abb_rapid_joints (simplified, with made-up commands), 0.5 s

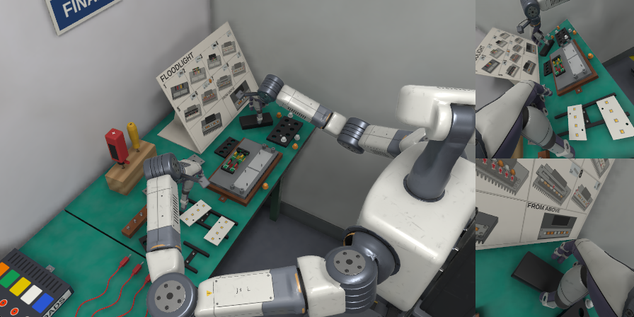R joints 52 21 -29 66 8 -84 49, 728 -315 47, 0 0 -100, 81 -59 0, 65, tips 15 7 124, 24 87 126, 6 87 125, -10 40 66, -22 39 60. L joints 77 48 -72 91 100 -66 -31, 580 166 142, 0 0 -100, -34 94 0, 72, tips 16 13 123, 15 -106 124, 6 -43 74, -10 -40 66, -21 -39 60. Torso joints 618. Base. Camera -15 653 1068, 45 -52 -72, -75 -66 0
T_ROB_R: MoveAbsJ [52.4,21.2,-28.5,66.3,8.4,-84.1,48.6], v10, fine, tool0;
T_ROB_R: g_MoveTo 65.4;
T_ROB_R: Set_thumb [15.0,6.5,124.4];
T_ROB_R: Set_index [23.5,87.2,125.5];
T_ROB_R: Set_middle [5.8,86.7,125.3];
T_ROB_R: Set_ring [-10.0,39.8,66.3];
T_ROB_R: Set_little [-21.5,38.7,59.6];
T_ROB_L: MoveAbsJ [77.0,47.9,-71.5,91.4,99.8,-66.3,-31.1], v10, fine, tool0;
T_ROB_L: g_MoveTo 72.0;
T_ROB_L: Set_thumb [15.5,12.5,122.9];
T_ROB_L: Set_index [15.5,-105.7,123.7];
T_ROB_L: Set_middle [5.9,-43.3,74.0];
T_ROB_L: Set_ring [-9.7,-40.3,65.9];
T_ROB_L: Set_little [-21.4,-38.7,59.7];
Set_torso [618.5];
Set_base [0.0,0.0,0.0];

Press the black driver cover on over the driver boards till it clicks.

T_ROB_R: MoveAbsJ [50.7,20.9,-28.7,64.8,7.9,-81.0,49.0], v50, fine, tool0;
T_ROB_R: g_MoveTo 65.6;
T_ROB_R: Set_thumb [15.1,6.2,124.4];
T_ROB_R: Set_index [23.6,86.7,125.6];
T_ROB_R: Set_middle [5.8,86.8,125.3];
T_ROB_R: Set_ring [-10.1,39.9,66.4];
T_ROB_R: Set_little [-21.3,38.7,59.7];
T_ROB_L: MoveAbsJ [77.1,47.8,-71.6,91.4,99.7,-66.3,-31.0], v10, fine, tool0;
T_ROB_L: g_MoveTo 72.1;
T_ROB_L: Set_thumb [15.3,11.8,123.2];
T_ROB_L: Set_index [15.6,-105.4,123.4];
T_ROB_L: Set_middle [6.3,-42.9,73.3];
T_ROB_L: Set_ring [-9.8,-40.6,65.2];
T_ROB_L: Set_little [-21.2,-38.7,59.7];
